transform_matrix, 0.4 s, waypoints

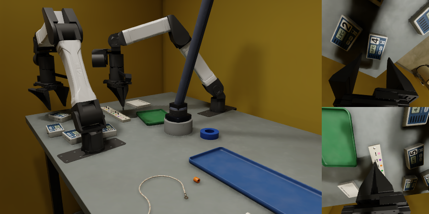R 242 72 66, -2 4 -100, 11 99 3, 0. L 419 268 59, 4 3 -100, -31 95 2, 69. Camera -649 635 346, 73 -63 -27, -65 -76 -1
right matrix: -0.994 0.111 -0.024 0.242 0.110 0.993 0.037 0.072 0.028 0.034 -0.999 0.066; gripper: 0.000
left matrix: -0.950 -0.310 0.035 0.419 -0.309 0.951 0.028 0.268 -0.042 0.016 -0.999 0.059; gripper: 0.069

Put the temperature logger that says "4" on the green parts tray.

right matrix: -0.982 0.132 -0.137 0.310 0.094 0.961 0.260 0.018 0.166 0.242 -0.956 0.102
